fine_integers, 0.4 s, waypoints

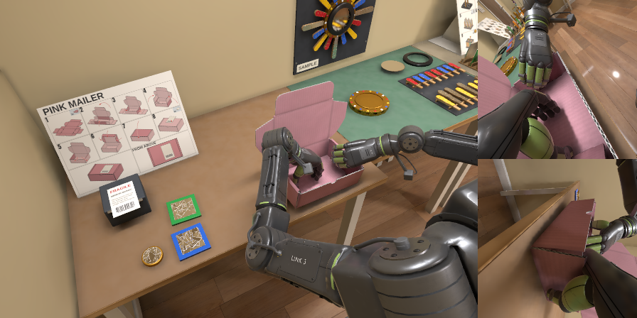R 535 -111 26, 75 7 -66, -6 100 4, 4, tips 17 37 125, 21 56 125, 4 55 125, -12 55 122, -27 57 109. L 504 38 34, -1 4 -100, -10 99 4, 59, tips 15 -11 125, 21 -86 126, 4 -85 126, -13 -86 122, -28 -87 109. Base. Camera -31 450 786, 67 -25 -70, -42 -91 -8
53520,-11103,2639,-480,22913,758,399,1690,3656,12475,2138,5563,12542,395,5546,12534,-1244,5472,12210,-2718,5743,10928,50383,3809,3403,1587,-31335,-687,5929,1498,-1094,12493,2090,-8561,12608,417,-8486,12599,-1253,-8599,12236,-2753,-8734,10871,0,0,0

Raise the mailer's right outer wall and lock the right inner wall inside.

53183,-11374,430,-760,22194,692,0,2207,8001,9859,1927,3199,11361,518,4338,11867,-1173,4817,11869,-2716,5591,10827,49492,4856,8889,7528,-30515,90,9600,1558,1890,12031,2098,-10617,12428,417,-10586,12499,-1256,-10714,12114,-2824,-10457,10189,-4,-11,-8
